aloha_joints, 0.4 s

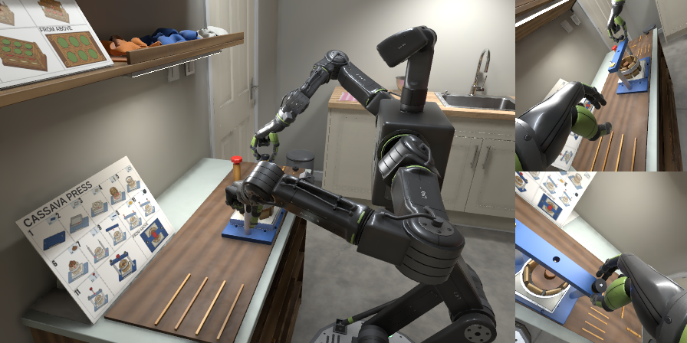R joints 124 37 -119 122 70 -63 87, 461 -108 220, -1 1 -100, 100 6 -1, 35, tips 15 22 125, 23 72 125, 6 72 125, -10 40 66, -22 39 59. L joints 122 95 -114 113 124 -58 -44, 391 333 238, 15 -21 -97, -56 79 -26, 35, tips 15 -22 124, 24 -72 125, 6 -72 125, -10 -40 66, -21 -39 60. Torso joints 431. Base. Camera 164 1076 699, 24 -88 -40, -96 -27 0
[2.132, 1.666, -1.988, 1.976, 2.169, -1.007, -0.766, 0.37, 0.015, -0.022, 0.124, 0.024, -0.072, 0.125, 0.006, -0.072, 0.125, -0.010, -0.040, 0.066, -0.021, -0.039, 0.060, 2.155, 0.642, -2.079, 2.123, 1.227, -1.102, 1.526, 0.37, 0.015, 0.022, 0.125, 0.023, 0.072, 0.125, 0.006, 0.072, 0.125, -0.010, 0.040, 0.066, -0.022, 0.039, 0.059, 0.431, 0.000, 0.000, 0.000]

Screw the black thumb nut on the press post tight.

[2.132, 1.665, -1.988, 1.973, 2.170, -1.008, -0.768, 0.37, 0.015, -0.021, 0.125, 0.024, -0.073, 0.126, 0.006, -0.072, 0.125, -0.010, -0.040, 0.066, -0.021, -0.039, 0.059, 2.125, 0.799, -2.093, 2.033, 1.533, -0.730, 0.566, 0.37, 0.015, 0.022, 0.125, 0.024, 0.072, 0.125, 0.006, 0.072, 0.126, -0.010, 0.040, 0.065, -0.022, 0.040, 0.059, 0.431, 0.000, 0.000, 0.000]
